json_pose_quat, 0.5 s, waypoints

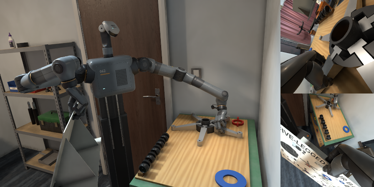R 481 -291 1234, -11 -49 -87, 18 85 -50, 0, tips 17 40 123, 24 53 125, 6 53 124, -14 43 56. L 393 647 859, 36 16 -92, -39 92 1, 29, tips 15 -23 123, 26 -70 125, 6 -69 125, -14 -43 56. Base. Camera 1372 -295 1545, -90 33 -28, 37 92 -10
{"right": {"position": [0.481, -0.291, 1.234], "rotation": [0.028, -0.103, -0.960, 0.257], "gripper": 0.000, "thumb": [0.017, 0.040, 0.123], "index": [0.024, 0.053, 0.125], "middle": [0.006, 0.053, 0.124], "ring": [-0.014, 0.043, 0.056]}, "left": {"position": [0.393, 0.647, 0.859], "rotation": [0.195, -0.192, 0.961, 0.044], "gripper": 0.029, "thumb": [0.015, -0.023, 0.123], "index": [0.026, -0.070, 0.125], "middle": [0.006, -0.069, 0.125], "ring": [-0.014, -0.043, 0.056]}, "base": [0.000, 0.000, 0.000]}

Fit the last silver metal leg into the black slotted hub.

{"right": {"position": [0.481, -0.291, 1.235], "rotation": [0.028, -0.103, -0.960, 0.258], "thumb": [0.026, 0.080, 0.100], "index": [0.022, 0.026, 0.109], "middle": [0.006, 0.038, 0.115]}, "left": {"position": [0.393, 0.647, 0.856], "rotation": [0.200, -0.192, 0.960, 0.044], "gripper": 0.015, "thumb": [0.017, -0.044, 0.117], "index": [0.025, -0.059, 0.122], "middle": [0.006, -0.058, 0.121], "ring": [-0.013, -0.043, 0.056]}}
